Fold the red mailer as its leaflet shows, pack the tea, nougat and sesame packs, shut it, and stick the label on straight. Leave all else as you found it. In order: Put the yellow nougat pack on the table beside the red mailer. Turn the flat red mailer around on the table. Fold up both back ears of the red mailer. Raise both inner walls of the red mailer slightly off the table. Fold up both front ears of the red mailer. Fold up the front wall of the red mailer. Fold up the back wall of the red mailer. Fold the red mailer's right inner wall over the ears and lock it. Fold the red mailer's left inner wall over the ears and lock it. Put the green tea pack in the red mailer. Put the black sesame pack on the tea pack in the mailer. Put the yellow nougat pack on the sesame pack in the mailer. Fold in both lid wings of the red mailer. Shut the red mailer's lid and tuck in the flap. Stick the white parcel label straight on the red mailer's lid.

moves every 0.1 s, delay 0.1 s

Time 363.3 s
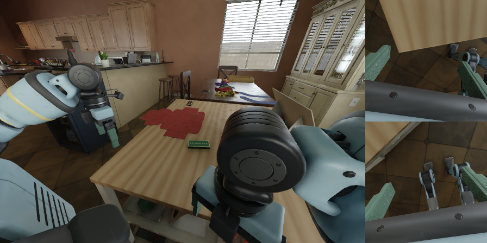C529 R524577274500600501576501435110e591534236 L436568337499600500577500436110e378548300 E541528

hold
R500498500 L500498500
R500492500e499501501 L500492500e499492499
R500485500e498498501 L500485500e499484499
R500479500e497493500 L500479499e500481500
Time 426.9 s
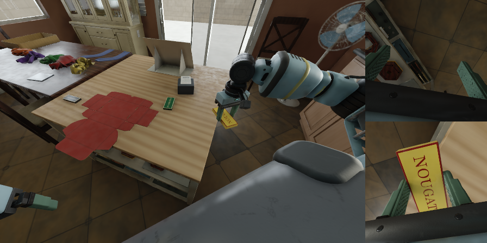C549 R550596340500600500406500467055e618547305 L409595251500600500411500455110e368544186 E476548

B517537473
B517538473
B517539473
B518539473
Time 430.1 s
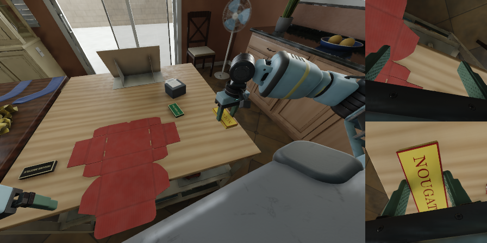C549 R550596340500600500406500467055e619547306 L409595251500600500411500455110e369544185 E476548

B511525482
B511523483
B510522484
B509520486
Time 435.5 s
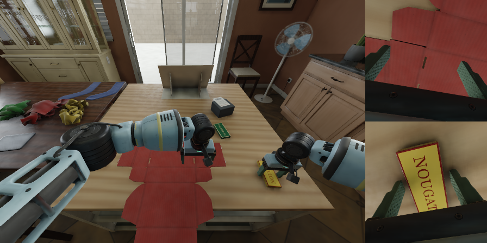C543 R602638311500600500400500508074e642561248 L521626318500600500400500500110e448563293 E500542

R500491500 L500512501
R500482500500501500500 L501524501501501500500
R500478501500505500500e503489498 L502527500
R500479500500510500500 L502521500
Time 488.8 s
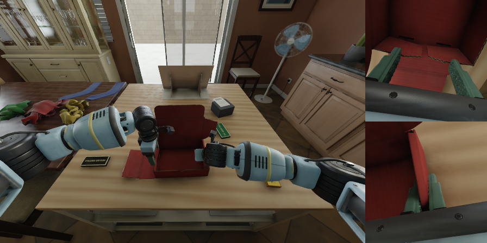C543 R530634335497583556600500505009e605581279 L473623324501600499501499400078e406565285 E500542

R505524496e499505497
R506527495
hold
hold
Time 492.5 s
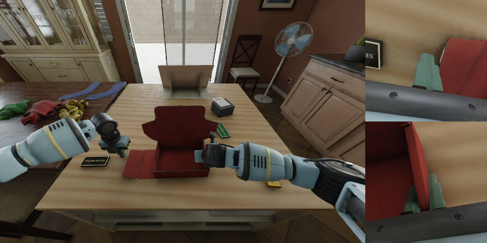C543 R530636333498585553600500504009e605581279 L430637330500600500600500504000e386570268 E500542

L507509500
L513502501501500499500
L515495501503500495500
L511489501506500491500e489495491
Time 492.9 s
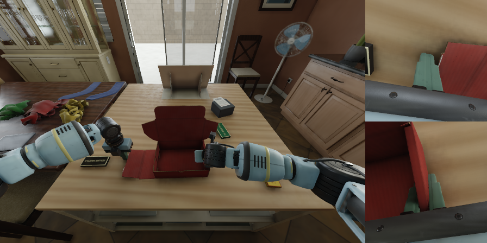C543 R530636333498585553600500504009e605581279 L434640330501600501600499504000e387571269 E500542

L512487500509499488500
L514486500511499487500
L516487500511499488500
L517489499510499489500
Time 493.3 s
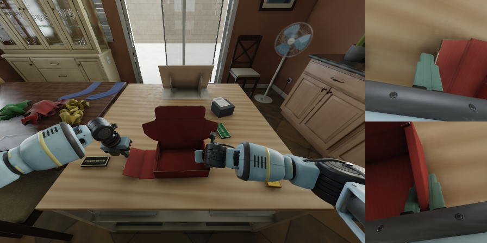C543 R531636333498585553600500504009e605581279 L437635331515598513599484505000e382570264 E500542

L519496499510498493500
L519503500509498497500
L520506500508498500500
L520506500508498500500
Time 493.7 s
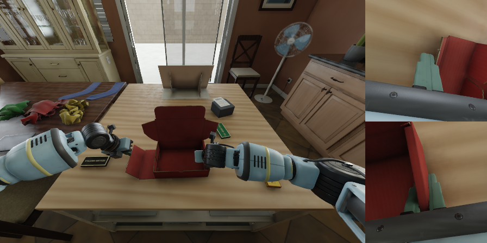C543 R531636333498585553600500504009e605581279 L443632331524593528596474504000e379571259 E500542

L520502499508498500500
L517496498508498501517
L515490497508498501500
L516483498510499500536
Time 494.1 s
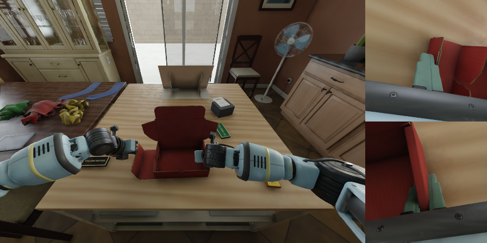C543 R530636333498585553600500505009e605581279 L451629331522588543596474505004e380573259 E500542

L515481500510498501500
L518483500509498501529e505500506
L521488500
L523493501501500501522
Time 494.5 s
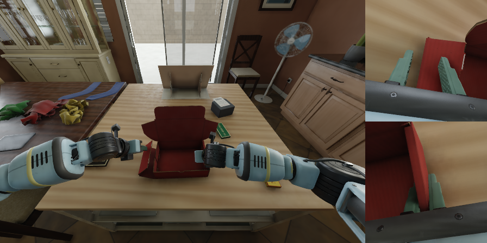C543 R530636333498585553600500505009e605581279 L456622332519582554597474504050e381574260 E500542

L523499501500500502500
L523502501500501503500
L522503501500501503500
L520503501499500503500
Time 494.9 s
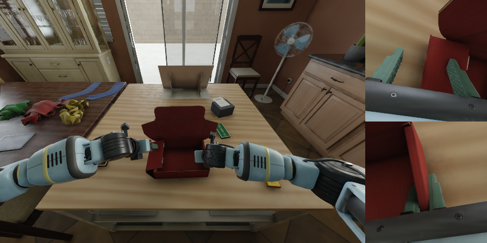C543 R530636333498585553600500505009e605581279 L467620332517581555597477504071e389577268 E500542

L512502500
L504501500
hold
hold
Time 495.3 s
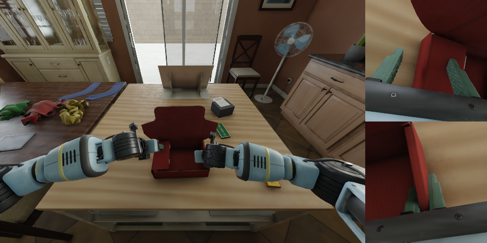C543 R530636333498585553600500505009e605581279 L471621332515582555598479504072e392578270 E500542

L504504501500500500497
L508507501500500500485
L509507501
L509506501500500500484
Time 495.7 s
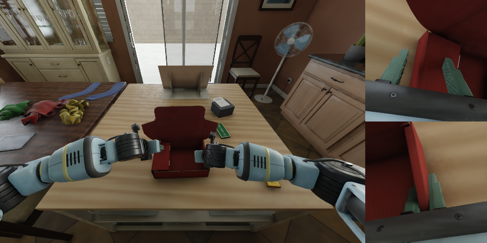C543 R530636333498585553600500505009e605581279 L474622332516582555598479504057e394579271 E500542

L510504501e508500506
L510505501499500501490
L505508501499501505500
L502514500499501509487
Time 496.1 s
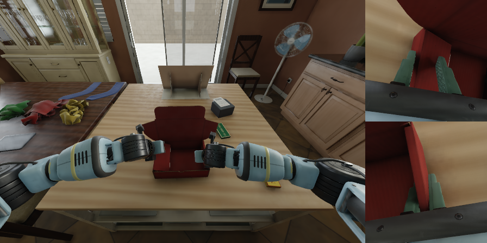C543 R531636333498585553600500504009e605581279 L477624333513582555598482504033e398579274 E500542

L499518500499501511500
L500521499499501510493
L498521500499500507500
L498523500498501505491
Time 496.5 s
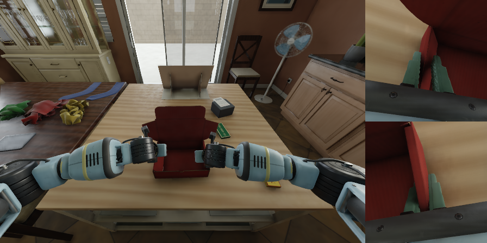C543 R531636333498585553600500504009e605581279 L475628333500583556600497504018e402580277 E500542

L498522500498501503500
L499521500
L498519500
L498517500
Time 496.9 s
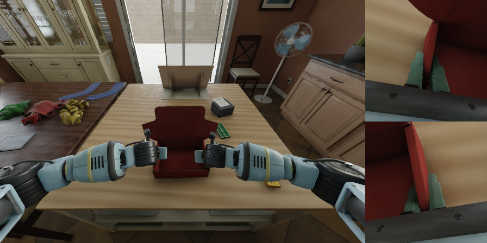C543 R531636333498585553600500504009e605581279 L474632333498583556600500504011e403581276 E500542

L498516499498500500497
L497515498
L497519497
L497522496
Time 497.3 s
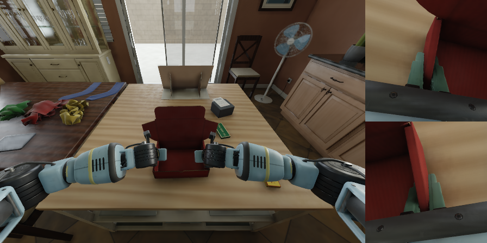C543 R530636333498585553600500504009e604581279 L474634333498583556600500504009e402583275 E500542

L497523496e498505497
L497522496
L496525495
L496527494
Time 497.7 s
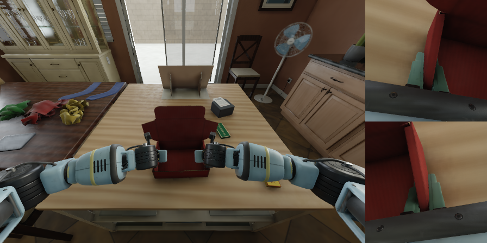C543 R530636333498585553600500504009e604581279 L474636332497583556600500504009e402583276 E500542

hold
hold
hold
hold
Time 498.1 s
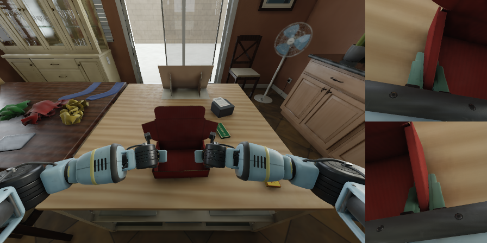C543 R530636333498585553600500504009e604581279 L474637332498585553600500504009e403583275 E500542

R500505500502500499521 L497517498502500500521
R500498500 L498512499
R500486499 L499506501
R500473497e506487503 L500499503
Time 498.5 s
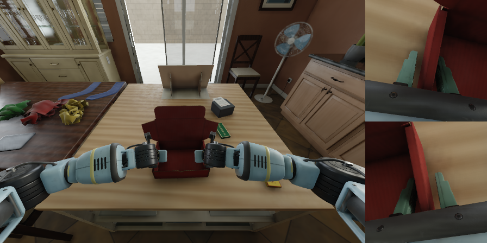C543 R530633332498585553600499504030e605580279 L474637331498586551600500504030e403583275 E500542

R500461494502498500500e508480505 L500488501503498500500
R501455492500497500500e509478504 L500476498502495499500
R507453489499497500500e514477501 L500468495501489498500
R516459486499497500540e521478495 L498467494499484498500
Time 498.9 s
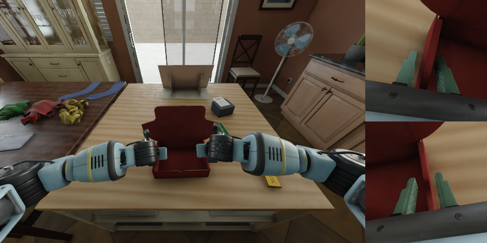C543 R531617329497584553600499507030e607574280 L474630330496585553600499510030e403582276 E500542

R530477486499496500540e531484484 L498469492497482497500
R541493491499497500540e539489474 L497468492497481497500
R545504503498497500537 L495470491497482498500
R543509516498497500500 L492471490497482498540e504486509
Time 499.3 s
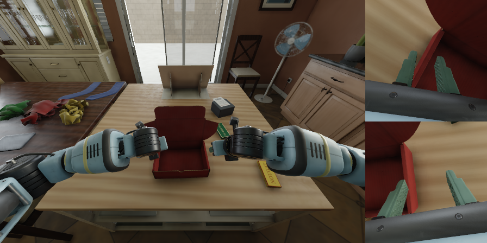C543 R545609325494585552599499512070e620567274 L473616327486587547593495536030e406579279 E500542

R541511526499497500500 L486475488497481497540e496477508
R537511530499496500500 L481480486497482497540e489475504
R533510534499496499500 L475486487497482497539e484474500
R529510538499497499500 L470492490497482497500e478476495
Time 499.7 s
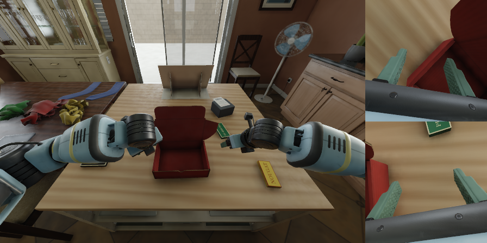C543 R564613338491586550598499518086e631563265 L464605321478590538577493563076e402567282 E500542

R519510543499497500500 L466497493496481497500e476476492
R509509545 L466501496496481497500e477477490
R501506540500499500500 L467503499497482497500e478478489
R496503531 L467504500497482497500e480481488
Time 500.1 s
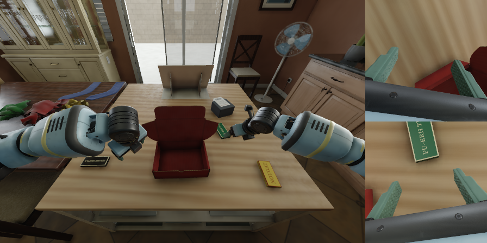C543 R569617357490587549598500521086e625564271 L450604319473593526557493582086e392557277 E500542

R495502517 L467504500497482497500e481489487
R497501505500500500500 L467503501497482497500e483496486
R500501500 L467505501497482497500
L468505502497482497500
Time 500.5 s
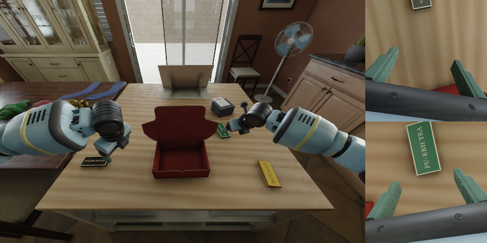C543 R568617361490587549598500522086e622565274 L437605319471594516535495594086e386554273 E500542

L468508503496482497500
L469508505497482497500
L470511508497482498500
L470515512498485498500
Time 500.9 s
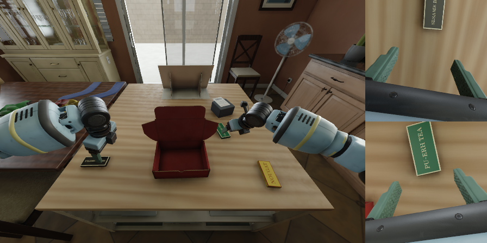C543 R568617361490587549598500521086e622565274 L422610321473596502505499600086e380556267 E500542

L474518515499491499500
L479517516e500502500
L487511511
hold
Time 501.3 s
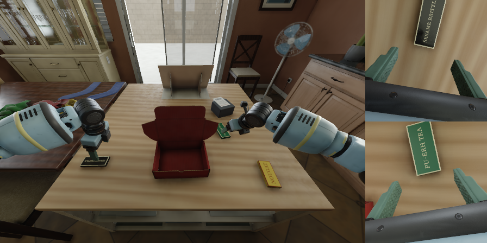C543 R568617361490587549598500521086e622564273 L413616326474597499497501600086e380557266 E500542

hold
hold
hold
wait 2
L500499499
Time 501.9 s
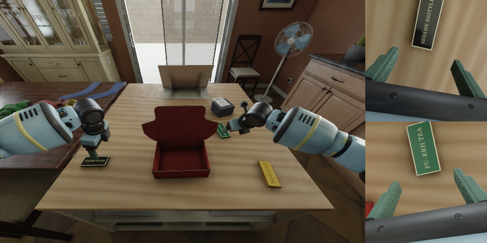C543 R568617361490587549598500521086e622564274 L413616327474597499497500600086e380557266 E500542

hold
hold
hold
R498506511 L491507499
R495511523 L480514497
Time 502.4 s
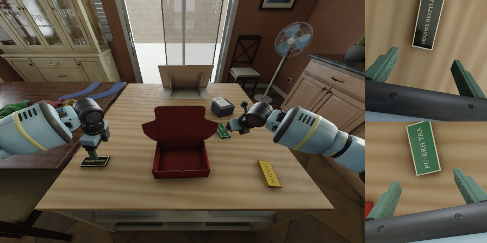C543 R568617361490587549598500521086e622564274 L413616326474597499497500600086e380557266 E500542

R492515532 L472521496
R492517535 L471524497
R494524532 L475529497500501500500
R495528526 L480531498
